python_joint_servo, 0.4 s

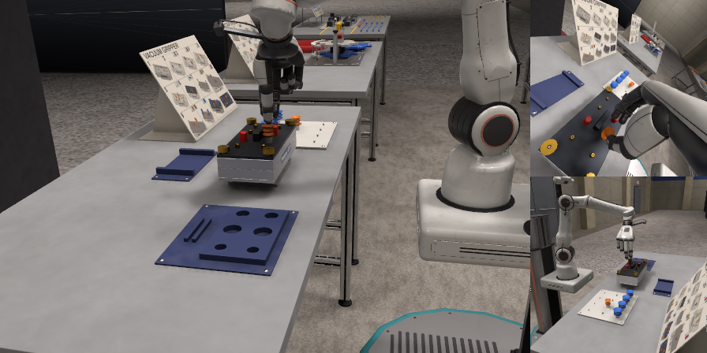R joints -22 1 104 -69 100 79, 535 38 157, 4 -1 -100, 17 -99 2, 36, tips 22 38 176, 34 95 178, 9 95 178, -14 58 92, -30 56 84. Torso joints 374. Base. Camera 251 1203 468, 23 -90 -37, -97 -23 -4
arm.servo_j([-0.379, 0.024, 1.822, -1.196, 1.748, 1.385])
arm.gripper.move(0.036)
arm.move_thumb(0.022, 0.038, 0.176)
arm.move_index(0.034, 0.095, 0.178)
arm.move_middle(0.009, 0.095, 0.178)
arm.move_ring(-0.014, 0.058, 0.092)
arm.move_little(-0.030, 0.056, 0.084)
torso.move(0.374)
base.move(0.000, 0.000, 0.000)

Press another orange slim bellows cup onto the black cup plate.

arm.servo_j([-0.200, -0.065, 1.890, -1.144, 1.573, 1.237])
arm.gripper.move(0.037)
arm.move_thumb(0.022, 0.037, 0.176)
arm.move_ring(-0.014, 0.057, 0.093)
